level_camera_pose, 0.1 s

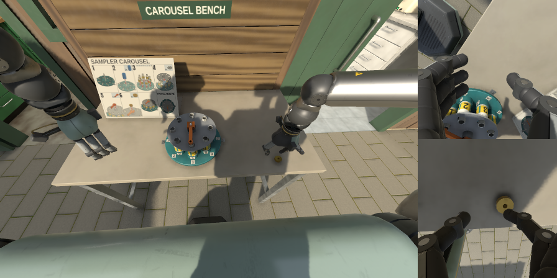R 286 522 307, 4 100 1, 99 -4 10, 44, tips 0 -32 145, 23 102 129, 0 29 147, -23 103 129. L -358 394 259, -1 100 0, -60 0 80, 52, tips 0 36 145, 23 -34 147, 0 -34 146, -23 -34 146. Base. Camera 586, 0 81 58, 100 0 0
R572630327504600501599496510044t500500500i500500500m500500500r500500500 L411598315499600500440500580052t500500500i500500500m500500500r500500500 B500500500

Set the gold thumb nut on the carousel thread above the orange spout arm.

R578633325504600501599496510044r500501500 Lt500501500m500499500
